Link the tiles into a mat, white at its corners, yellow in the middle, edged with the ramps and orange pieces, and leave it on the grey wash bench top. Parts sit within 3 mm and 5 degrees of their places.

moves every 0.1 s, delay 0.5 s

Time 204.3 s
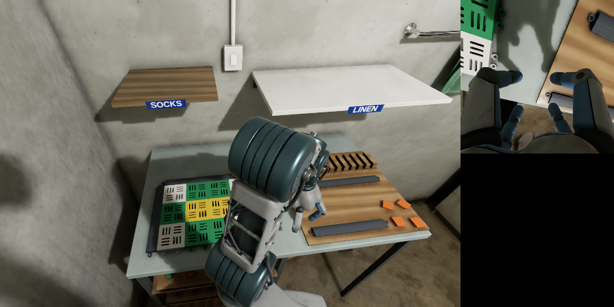C543 R557658349507600500596493474073t500453657i545500657m500545657r450500657e514551305

R534498499499481501500t500499500
R534498499500481500500
R534498499500481500500
R534498499499481501500
R534498499499481501500
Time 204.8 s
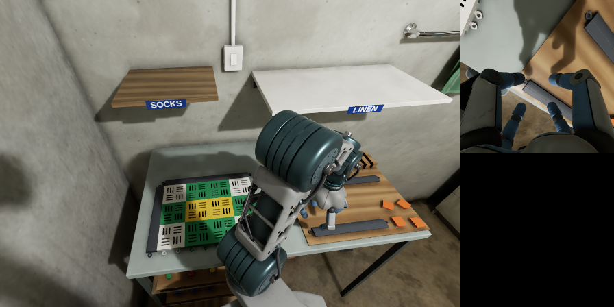C543 R575657348505600501599495510063t500458657i540500656m500539656r457500657e525552310

R534498499499480501500
R533497499499480501500
R534498499499481501500
R533499500500482500500
R531499499500483500500e522510505
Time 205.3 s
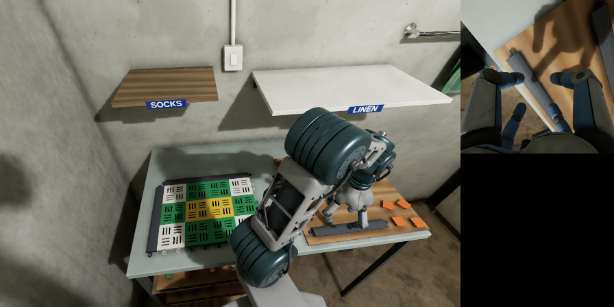C543 R593656348503600501590497543071t500455657i545500657m500545657r456500657e537554315

R526501499499485500500
R520504499499488500500
R514507500500492500500
R508509500500496500500
hold
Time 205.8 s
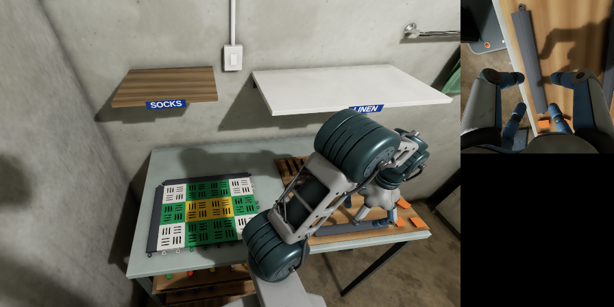C543 R610655347501600501571499571071t500455657i545500657m500545657r456500657e551558318

R501502500
hold
hold
R500509500
R500518500
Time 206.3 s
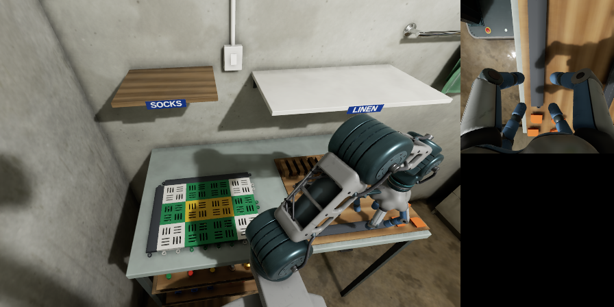C543 R616658347500600500561500579071t500455657i545500657m500545657r456500657e557561320

R499526500500499501500
R499528500
R500524500501500500500
R500517500
R500509500
hold
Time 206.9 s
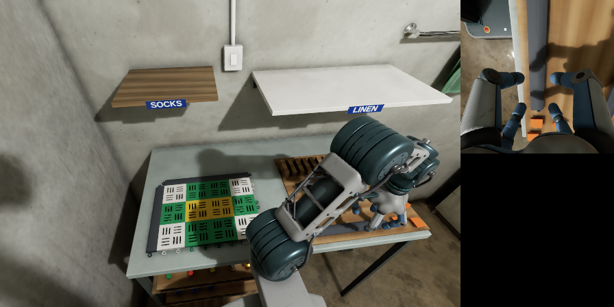C543 R616664347500600500561500579071t500455657i545500657m500545657r456500657e560562321

hold
Rt500504500i495500500m500496500r505500500
hold
Rt500504500m500496500
Rt500504500i496500500m500496500r505500500
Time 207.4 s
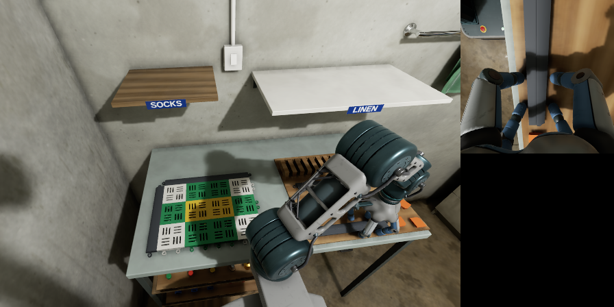C543 R616672347500600500561500579071t500455657i545500657m500545657r456500657e563565322

Rt500504500i496500500m500496500r505500500
Rt500504500i496500500m500496500r505500500
Rt500504500i496500500m500496500r505500500
Rt500504500i499500500m500496500r505500500
Rt500499500i501500500m500500501r500500499
Rt500503499i493500498m500494499r507500498
Rt500508497i485500495m500487495r514500495
Rt500512496i480500493m500482493r519500493
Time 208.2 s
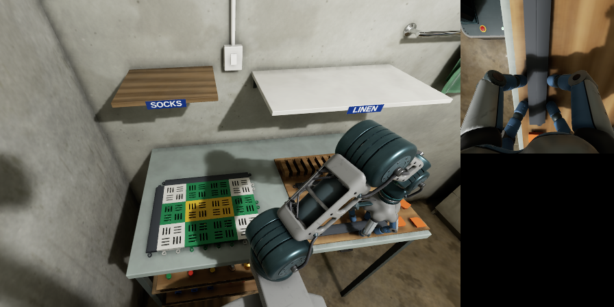C543 R616672347500600500561500579055t500464657i537500657m500537657r464500658e563565322

Ri483500494
hold
Rt500510497m500488496r517500494
hold
hold
R500494499499500500500
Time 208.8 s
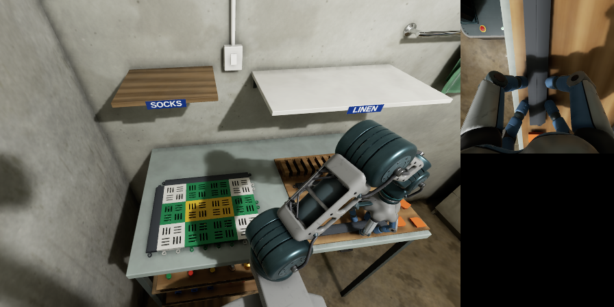C543 R616672347500600501561499579046t500467656i531500655m500531655r467500656e563565322

R500485499
R499475500499501500500
R496472501499503500500
R490476502499506501500
R483485502499508501500
R475493503498512501500
R469498504498516502500
